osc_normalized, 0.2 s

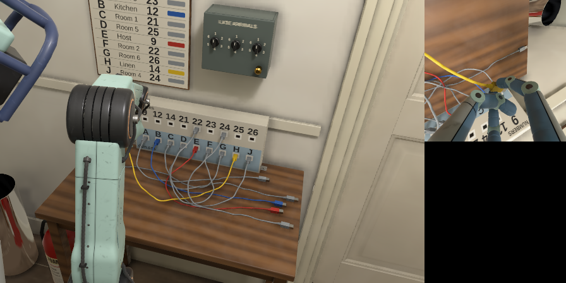R 471 174 149, 34 29 -89, 69 57 45, 18, tips 0 25 109, 13 4 143, -13 3 142. Base. Camera -409 -289 843, 80 17 -57, 24 -97 6

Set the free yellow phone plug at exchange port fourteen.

[0.161, -0.154, 0.008, 0.002, -0.004, -0.318, 0.94, 0.000, 0.000, 0.000, 0.000, 0.000, 0.000, 0.000, 0.000, 0.000, 0.000, 0.000, 0.000]
